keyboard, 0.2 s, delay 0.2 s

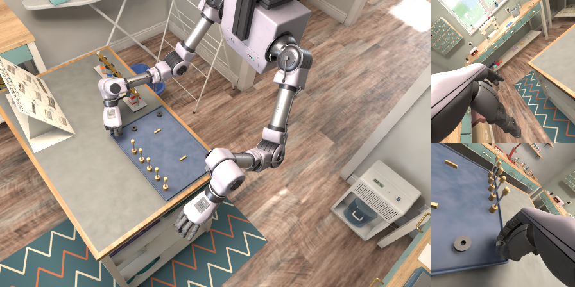R -341 1245 907, 0 100 0, 20 0 -98, 9, tips 14 34 124, 21 56 126, 5 58 125, -12 42 57, -27 39 52. L 20 1000 397, 0 100 0, 81 0 59, 96, tips 15 12 123, 26 -105 124, 5 -106 125, -16 -106 122, -40 -102 103. Base. Camera 1292, 7 82 57, 100 -9 0

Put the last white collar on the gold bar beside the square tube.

R> d1 r44 w5 e2 x9 little 0 1 -1
